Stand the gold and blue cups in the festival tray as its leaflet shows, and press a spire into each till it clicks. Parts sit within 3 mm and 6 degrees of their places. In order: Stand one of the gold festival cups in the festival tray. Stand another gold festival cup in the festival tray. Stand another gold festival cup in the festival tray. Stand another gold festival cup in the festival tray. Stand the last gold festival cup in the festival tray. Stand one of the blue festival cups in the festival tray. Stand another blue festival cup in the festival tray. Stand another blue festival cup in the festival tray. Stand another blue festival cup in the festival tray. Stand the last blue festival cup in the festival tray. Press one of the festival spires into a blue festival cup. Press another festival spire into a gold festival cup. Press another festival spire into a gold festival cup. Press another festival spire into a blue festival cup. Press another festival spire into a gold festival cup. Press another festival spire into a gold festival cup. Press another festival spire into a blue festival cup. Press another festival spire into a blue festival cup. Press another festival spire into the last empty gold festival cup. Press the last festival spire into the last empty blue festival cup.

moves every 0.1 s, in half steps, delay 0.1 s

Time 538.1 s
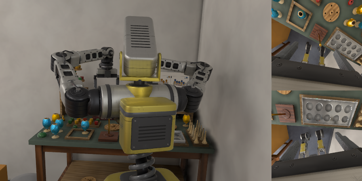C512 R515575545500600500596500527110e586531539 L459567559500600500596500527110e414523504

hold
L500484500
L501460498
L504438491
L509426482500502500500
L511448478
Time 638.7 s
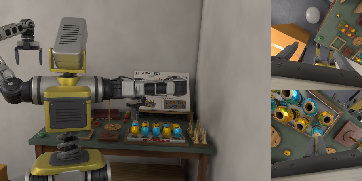C512 R502610572500600500427500431010e552549521 L346534573500600500597500525110e321506510

hold
R500496500500500500516
R500490500
R500470500
R501448498
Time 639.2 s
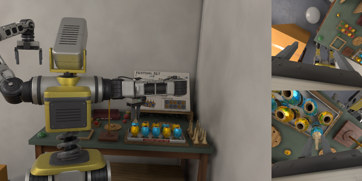C512 R502607572500600500427500431026e552549520 L346534573500600500597500525110e321506510

R510422497
R525410493e503504482
R555426486e504506458
R583452479e502504432
R598478478e499498420
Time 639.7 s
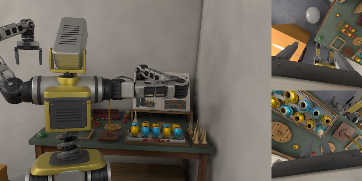C512 R513587569500600500427500431026e553549511 L346534573500600500597500525110e321506510

R605496482e495486419
R607504489e491478438
R608504495e492486457
R608506502e496500475
R607510506
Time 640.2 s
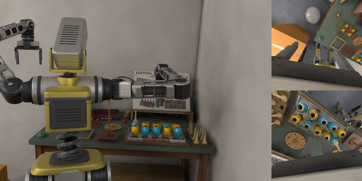C512 R542588566499600500427499431026e551547496 L346534572500600500597500525110e321506510

R607514514
R605518520
R601524527e505502534
R598530532e507510548
R593538536
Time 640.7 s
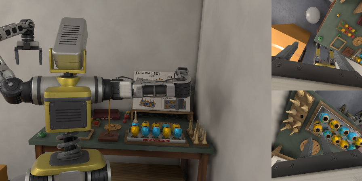C512 R571593572499600500427499431026e552547503 L346534572500600500597500525110e321506510

R588546539
R576564538
R561580535
R537594524
R515600513
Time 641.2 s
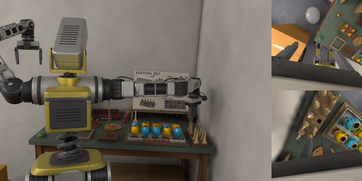C512 R589609579499600500427499431026e553549517 L346534573500600500597500525110e321506510

R502588507
R500568503
R499540502
R499518502500500500474
hold
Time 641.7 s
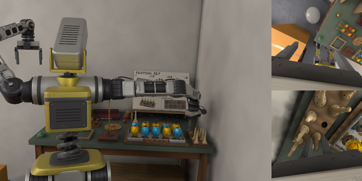C512 R590628581500600500427500431022e552551524 L346534572500600500597500525110e321506510

R500502500
R499502502
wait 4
R496476499
R488446499
R474426495e507496460
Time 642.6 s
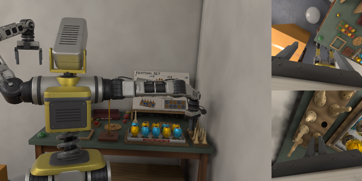C512 R590624581500600500427500431010e552550521 L346534573500600500597500525110e321506510

R456420495e503494452
R438428494
R422442488
R412456488
R407468489
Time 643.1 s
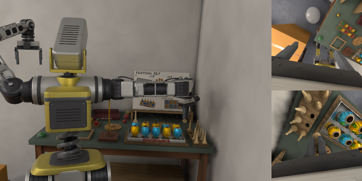C512 R574605578501600500427500431010e553547508 L346534572500600500597500525110e321506510

R402478488e498500472
R401486487e499504482
R398492487e499502484
R398498487
R399500488
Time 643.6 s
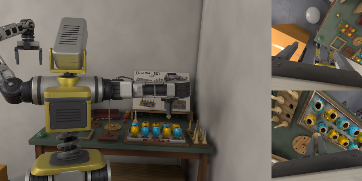C512 R547600575501600500427501431010e552547503 L346534572500600500597500525110e321506510

R401502487
R405506487
R414508489e501510526
R434510492e502508521
R458512496500500500500e500502520
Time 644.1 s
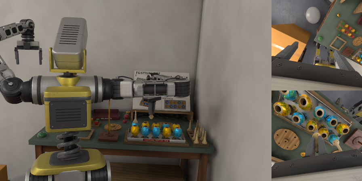C512 R521601572500600500427500431010e553547507 L346534572500600500597500525110e321506510

R480508497
hold
R500500500
hold
R500504500
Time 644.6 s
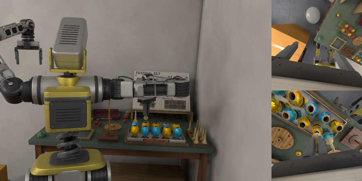C512 R517603571500600500427500431010e553547508 L346534572500600500597500525110e321506510

R500516500503500502500
R500526500504500505500
R500526500
R500520500
R500516500
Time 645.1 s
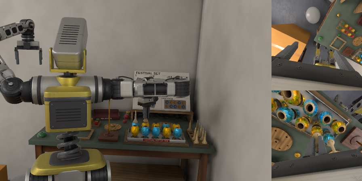C512 R517608571498600501427499431010e553547507 L346534573500600500597500525110e321506510

R500516500
R500516500
R500516500
R500510500
R500502500
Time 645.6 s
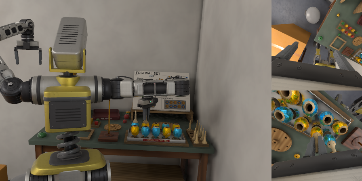C512 R517610571498600502427500431010e552547507 L345534572500600500597500525110e321506510

R500500500
hold
hold
R500498500500500500516
R500492500
R500474500
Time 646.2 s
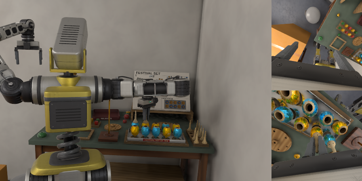C512 R517609571498600502427500431026e552547507 L346534573500600500597500525110e321506510

R501452498
R508428493e501510486
R521418485
R545438469
R570468455498500499500
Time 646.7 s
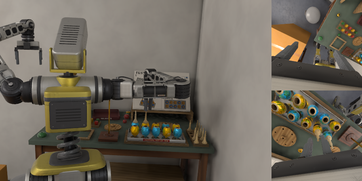C512 R522592568498600502427500431026e552548501 L346534573500600500597500525110e321506510

R584490450
R589500453e482504430
R593506461e483506445
R595508468498500499500e487504461
R599512476
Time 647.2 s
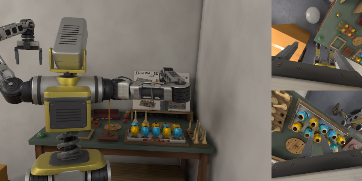C512 R545592557498600501427500431026e548548486 L346534572500600500597500525110e321506510

R599514483
R599520493500500497500
R597526499e509504524
R593534509e512508531
R588544515500498497500e515510543
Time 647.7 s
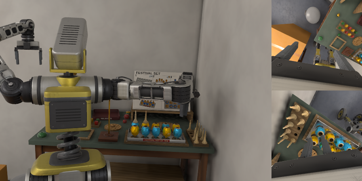C512 R574598554499600501427499431026e549548487 L346534572500600500597500525110e321506510

R579560518
R564572517500500497500
R542584514
R522592511
R510580507e503522520 Le499500502
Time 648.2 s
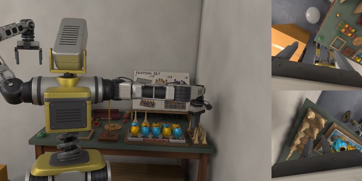C512 R589619557500600500428499431026e551552497 L346534572500600500597500525110e321506510

R502560504
R499536502
R499516502500500500474
R499504502
R500502500
